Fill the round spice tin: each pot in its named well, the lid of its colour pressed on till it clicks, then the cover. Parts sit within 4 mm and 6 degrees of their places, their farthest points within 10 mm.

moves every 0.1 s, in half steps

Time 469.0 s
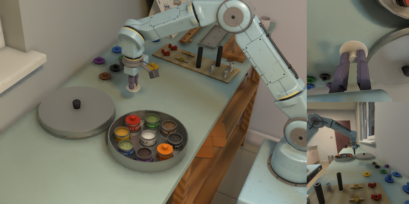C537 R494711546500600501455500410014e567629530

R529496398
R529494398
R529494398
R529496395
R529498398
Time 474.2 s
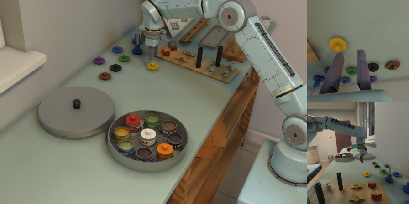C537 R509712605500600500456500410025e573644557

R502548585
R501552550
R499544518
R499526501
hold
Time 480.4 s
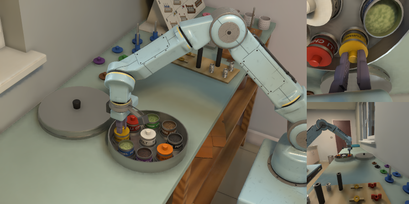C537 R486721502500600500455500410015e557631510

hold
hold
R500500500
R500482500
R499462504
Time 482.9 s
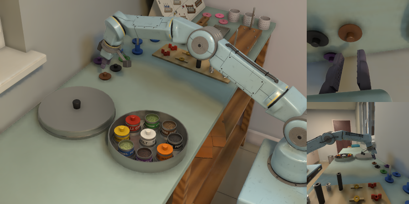C537 R463720594470594515456500410025e551665549

R499522501
hold
hold
hold
R501518499
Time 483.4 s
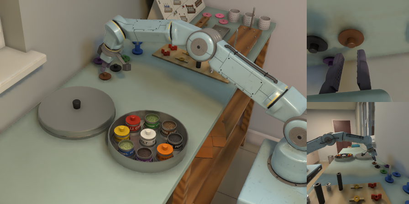C537 R463723594470594515456500410025e550666550

R501534496
R503534497
R503520503501500501475
R504510504
hold
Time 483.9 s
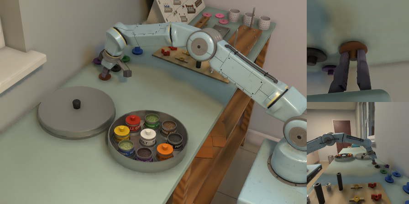C537 R463730594469594516456501410015e551667551

hold
R499500501
hold
hold
R500476500
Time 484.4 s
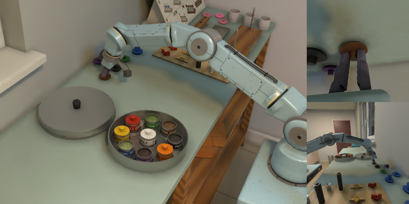C537 R463729594469594516456501410014e551667551

R503450497
R511422486
R520414472
R533434453
R543470441499500499500e548414480
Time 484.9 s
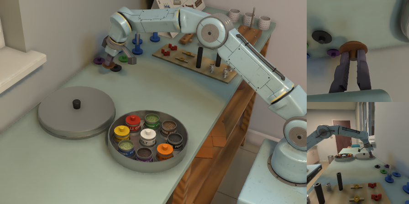C537 R469712587469594516456501410014e557652547

R551490432
R558492422
R564494411
R567496408
R567498411
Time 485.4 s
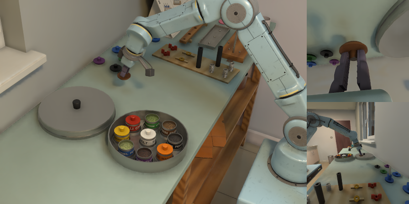C537 R485710565469594516456500410014e571630537

R567498408
R565498410
R567496408
R567496408
R567498408
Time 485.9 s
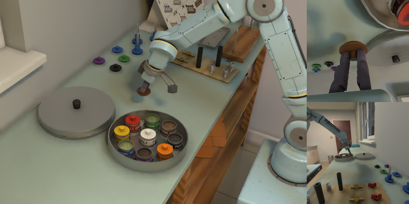C537 R504709540469594516456500410014e583615521

R565498410500500500500
R565496410
R564498411
R563506413
R553516428
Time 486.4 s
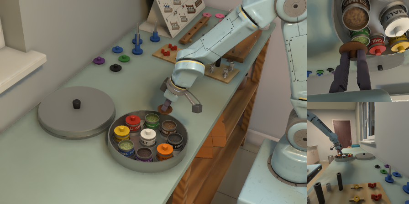C537 R521710516469594516456500410014e596607505

R531530458
R513534482
R503520494
hold
R500500500
hold
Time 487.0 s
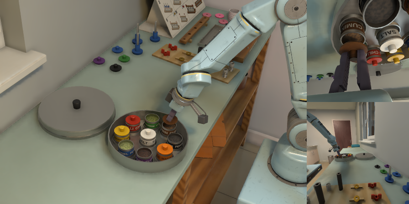C537 R524715512469594516456500410014e595607502

hold
R499512501
R497524503
R497526503
R500520500e483508506
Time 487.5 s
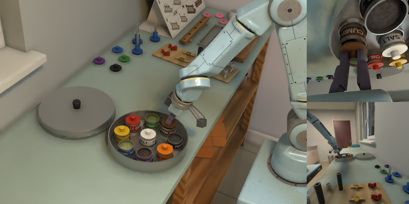C537 R524719513469594516456500410014e591608502

R501518499
R500520500
R500524500
R500528500
R501528501
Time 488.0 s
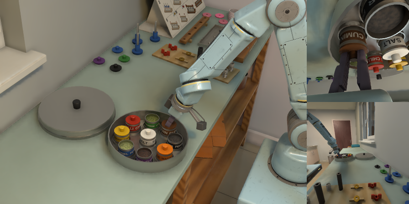C537 R524721512468593516456501410014e589608502

hold
hold
R500512500
R500500500497502497511
R500496500497500497500
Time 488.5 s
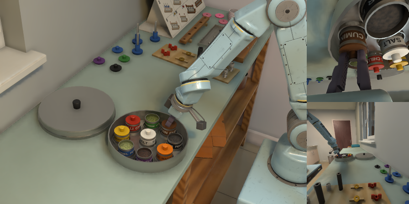C537 R524721512469594516455500410022e590609502

hold
R501500501
R501496499
R500478500
R496458504
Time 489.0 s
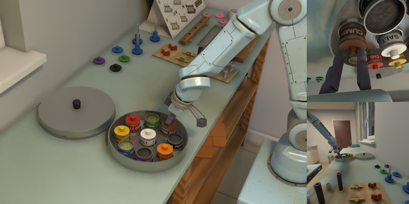C537 R524717513469594515456500410025e592608503

R484448527
R470448555
R460468579
R453490592501500501500
R449504596
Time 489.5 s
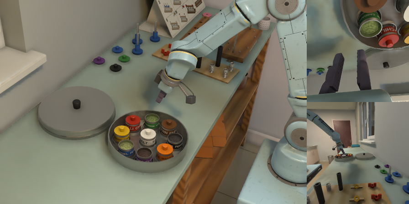C537 R514709531469594516456501410025e593608512

R450506595
R452504596
R450504597
R452504596
R452504596500502503500
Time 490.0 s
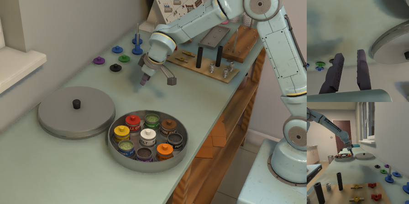C537 R500710557469594516456500410025e583617528

R452504593
R450504595503500503500
R449506596
R450504595
R452504596
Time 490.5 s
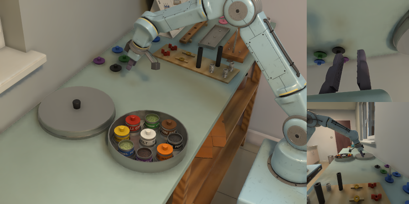C537 R487711583468593516456501410025e574631543

R450504595
R454504587
R457504582501500501500
R459516578
R462540569
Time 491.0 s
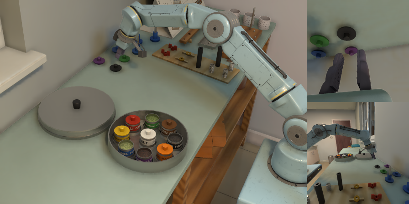C537 R475714605468593516456500410025e563653555

R473552549500500503500
R486546525
R496530510
hold
hold
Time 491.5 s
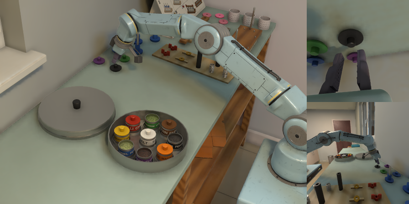C537 R472723610467593516456500410025e558665558

hold
R500504500
R500520500
R497536500
R499536501
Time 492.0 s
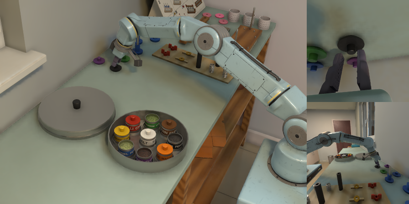C537 R472728610467593516456500410025e558667559

R500524503500500500474
R504510504
hold
R501500501
hold
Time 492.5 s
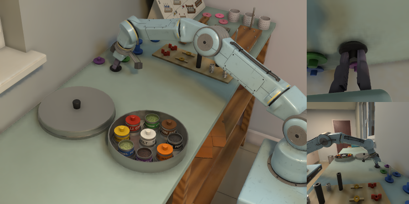C537 R472730611467593516456500410014e558668560

hold
hold
R500476500
R500450497500502500500
R507424484500512500500
R513416468501522499500e519428470
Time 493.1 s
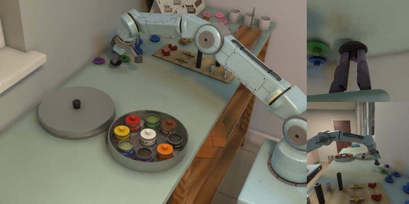C537 R473720610467593518452500412014e558663557

R524438448501526499500e527412462
R531470435500524500500
R537488421500524500500
R544494411500526500500
R547496403499528499500
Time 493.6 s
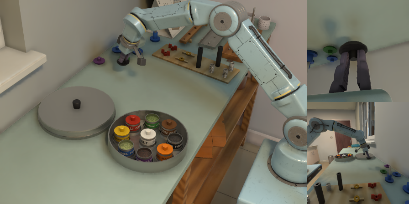C537 R482711591472592526433500426014e566638544

R548496401499530499500
R547498400499530499500
R547498400500530500500
R547498400500530500500
R546498398500530497500
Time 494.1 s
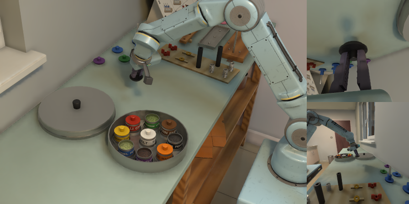C537 R495710564479592532415500447014e571622522

R547498400500530497500
R549498398499530499500
R548496398500530500500
R546498401499530499500
R547498400500530497500
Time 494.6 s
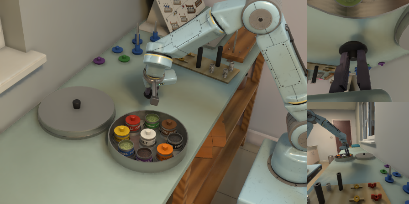C537 R508710537490593536404500473014e578614503

R549498398501530499500e527482453
R546498398500530500500
R547498400499530499500
R547500400499530499500
R546508404500528500500
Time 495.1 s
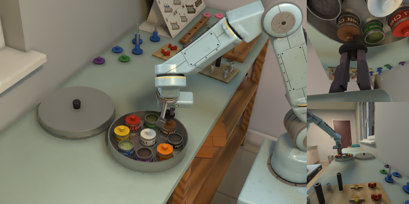C537 R522709510500593538400500501014e585610491

R536518422500522500500
R520530455499512499500
R507532482
R501520493
hold
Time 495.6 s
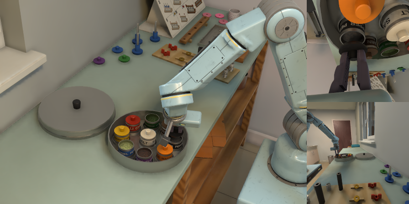C537 R527715499505593537401500511014e583611486

hold
hold
R499512501
R500522503
R500524503
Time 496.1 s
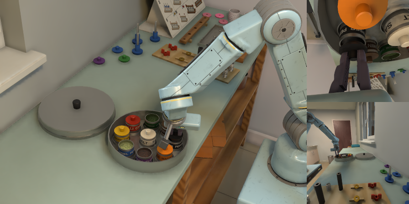C537 R527718499505593537401500511014e582612486

R500518500
R500518500
R500520500
R501522501
R499526501
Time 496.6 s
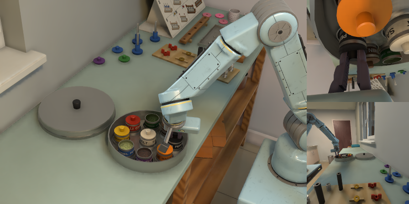C537 R527721499504593537401500511015e579613485

hold
hold
R500510503
R500498500500500500511
R500496500
hold
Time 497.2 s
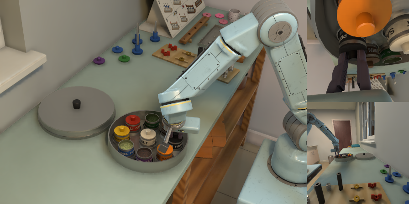C537 R527721499505593538401501511022e580614485

hold
R499496501
R499478501
R497458506499502501500
R491448523493514501500
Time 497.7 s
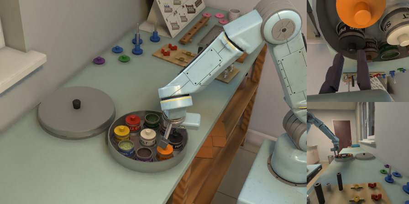C537 R527716499504593537401500512026e583612486

R483452545486526503500
R476470564483530503500
R476490572484532504500
R474500576486532506500
R473502578484532507500
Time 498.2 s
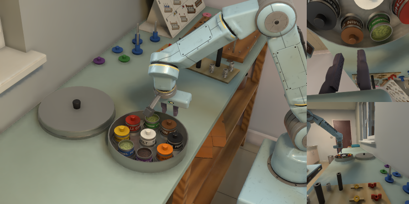C537 R521709516510597522408500538026e582612496

R473502578486534508500
R474502576486534508500
R474500576486532511500
R474502579486532511500
R476502578489532511500
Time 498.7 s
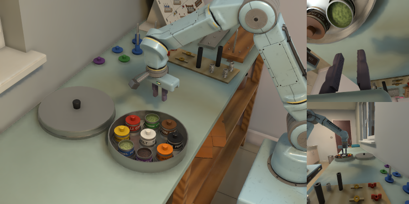C537 R513709537505600505424501565026e575616508

R476502578490532513500
R476502578489532514500
R476502578489534514500
R476502578491534514500
R476502575493532516500
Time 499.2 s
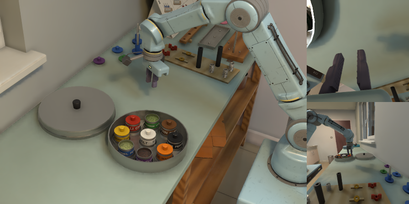C537 R506710558493600495448500585026e571622520

R477502576493532516500
R477502576493532516500
R476502575494532517500
R477502576497532517500
R478502578497534517500e498524544
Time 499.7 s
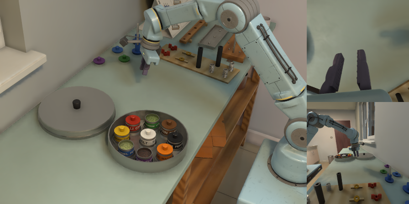C537 R500710579477597494476500597026e568629532

R477500576497532517500
R477500573499532518500
R476502575501534518500
R478502575503532517500
R478502575503532517500
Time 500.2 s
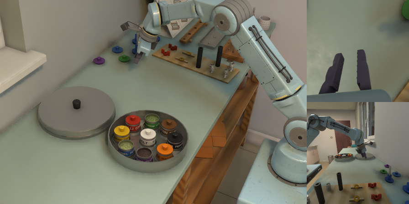C537 R494710599461592503507500600026e566637542

R477502573503532517500
R477502573504532518500
R476504575506534517500
R477502573507534516500
R477504571507532516500
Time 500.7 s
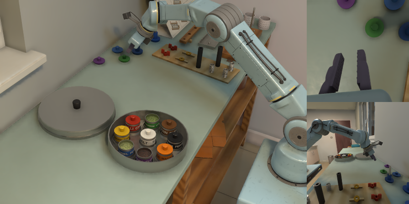C537 R487711619451585519537500593026e562646549

R477508571508532517500
R480526562510532516500
R484542547510530513500
R490548527507518507500
R494542511
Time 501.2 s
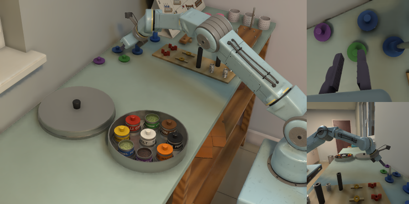C537 R483719634449577538560500580026e557658552

R500526503
R500510500
hold
hold
R497520500
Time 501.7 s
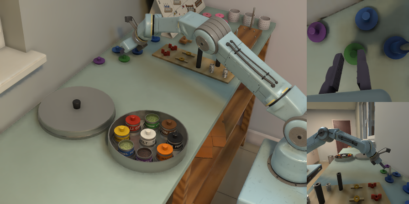C537 R483722634449577538560500580026e557659553

R496538499
R494540497
R496522496500500500474
R497508497
R499504499
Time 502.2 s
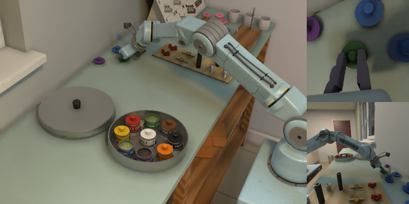C537 R482729634449577538560500580015e555663554

hold
hold
hold
hold
R499478499
R500452497500498500500
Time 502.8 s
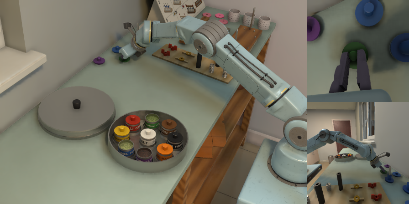C537 R481728633449577538560500580014e555662553

R503424483500488500500
R507416468500478500500
R517434438500472500500
R523466410500472500500
R524486394499470501500e559416478
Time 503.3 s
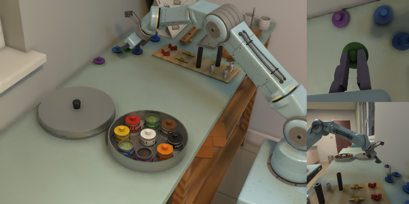C537 R485711620442576528543500590014e564644548

R526494390499470499500e562428483
R527498391499470499500e558440485
R526498390499470499500e554448483
R527500391499470499500e550456485
R527498391497470500500e547460485
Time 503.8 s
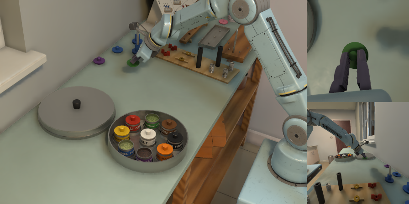C537 R492709591437577511516500599014e580627544

R527498391499470501500
R527498391500470500500
R527500391499470499500
R526500390499470499500
R527498388499468499500
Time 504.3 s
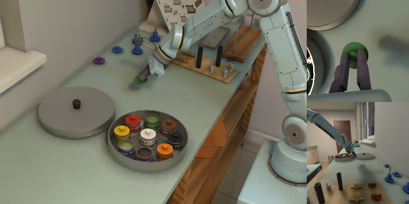C537 R499709561436577493488500599014e591619539

R526498390499470499500
R526498390499470501500
R526500393499470501500
R526506398499472499500
R523514404499474499500e507498499
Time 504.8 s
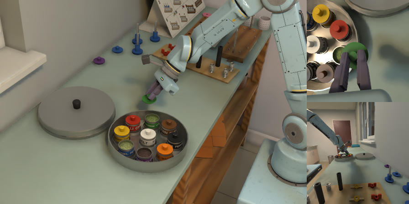C537 R507709532441577475461500592014e596614533

R514526438500484500500
R509534472
R503524492
hold
R500500500
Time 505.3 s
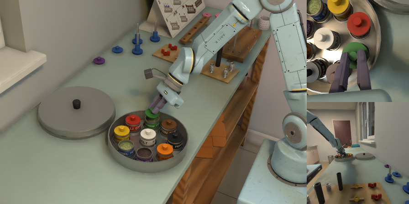C537 R509714523443577471455500589014e596617538

hold
hold
hold
R500512503
R501522504
R500524503
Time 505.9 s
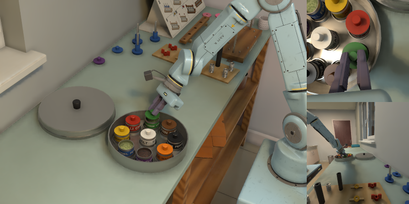C537 R509717523443577471455500589014e595618541

R500520500
R500518500
R500518500
R500522500
R500526500
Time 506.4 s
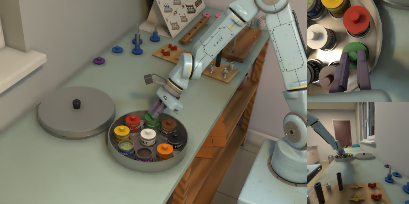C537 R509720523442576471455500589015e595622548

hold
hold
R500512500
R500504500501500496512
R500502500
